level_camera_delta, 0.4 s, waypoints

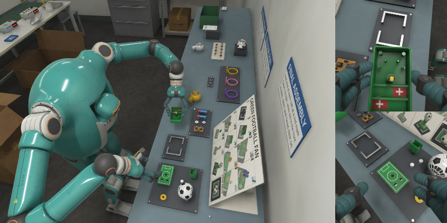R -110 783 456, 51 77 39, 60 1 -80, 68, tips 0 -43 146, 12 42 146, -12 42 146. L -2 827 786, -4 86 -50, -100 0 8, 53, tips 0 35 145, 12 -34 146, -12 -34 146. Base. Camera 936, -4 72 70, 100 6 0

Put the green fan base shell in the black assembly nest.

R500500500500500500501t500500500i500500500m500500500 L491531388500514500485t500482496i500513498m500513498 B500500500
